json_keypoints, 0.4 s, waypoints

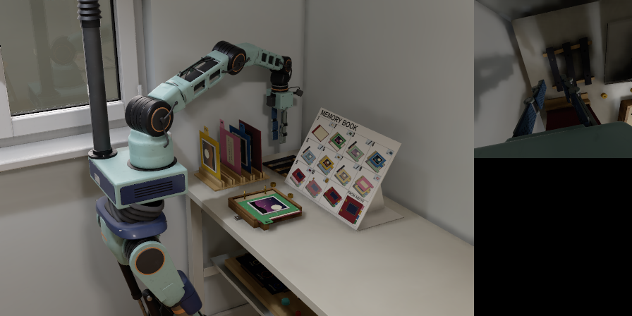R 651 274 112, -1 -1 -100, 8 -100 0, 38. Base. Camera -586 -1681 954, 44 82 -37, 88 -48 -1
{"arm": {"points": [652.2, 274.4, 231.5, 648.3, 302.7, 111.4, 652.8, 244.9, 111.7]}, "base": [0.0, 0.0, 0.000]}

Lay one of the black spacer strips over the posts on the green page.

{"arm": {"points": [652.5, 265.5, 151.3, 650.3, 293.9, 31.1, 654.2, 236.0, 31.4]}, "base": [0.0, -0.1, 0.000]}
